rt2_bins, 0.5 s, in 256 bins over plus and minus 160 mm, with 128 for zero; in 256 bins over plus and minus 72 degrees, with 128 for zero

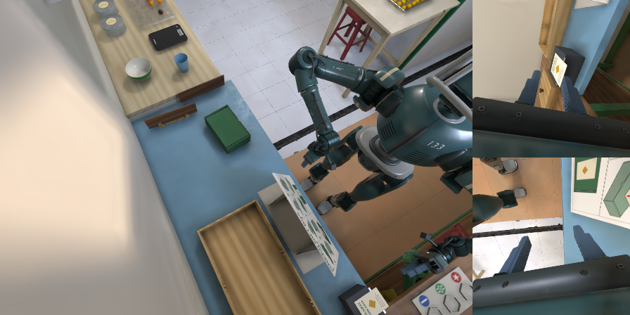R 343 -171 173, 2 -2 -100, 100 0 2, 70. L 345 392 152, 96 -13 -25, -25 4 -97, 35. Base. Camera 831 -65 1129, -22 -31 -93, -81 58 0

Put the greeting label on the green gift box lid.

0 128 128 128 128 128 128 92 181 156 121 128 128 128 173 128 128 128
